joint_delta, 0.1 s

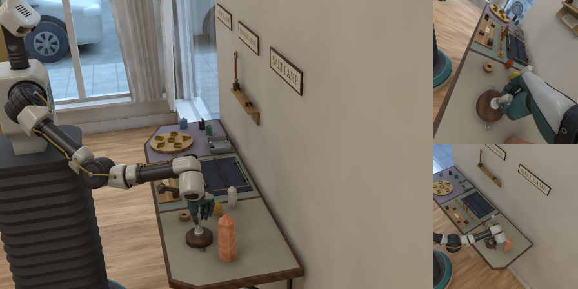R joints 42 33 55 61 -97 -80, 520 -418 90, 0 0 -100, 38 93 0, 14, tips 15 33 123, 22 62 125, 4 62 124, -13 59 122, -27 61 109. Torso joints 445. Base. Camera 330 -1784 1049, 17 88 -44, 98 -21 -4

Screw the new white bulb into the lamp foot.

R401528645519592694486t503526489i499485495m501491497r500500500l500500501 B500500500
